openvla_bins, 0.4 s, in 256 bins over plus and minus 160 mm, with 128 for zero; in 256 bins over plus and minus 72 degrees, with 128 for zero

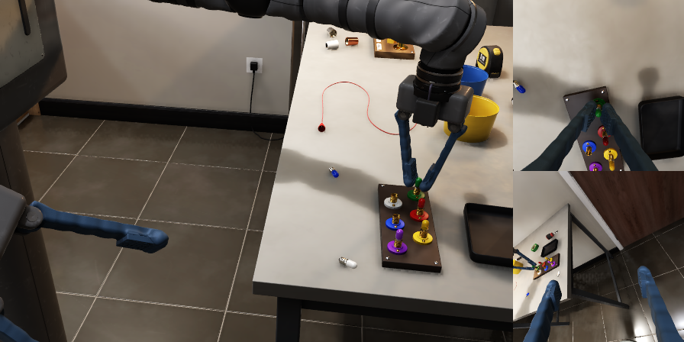R -112 123 512, 79 46 41, -19 82 -54, 124. L 259 13 935, -1 85 53, 86 28 -43, 8. Camera 547, 1 -85 -53

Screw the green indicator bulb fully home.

128 128 128 128 128 128 255 128 128 128 127 200 173 0
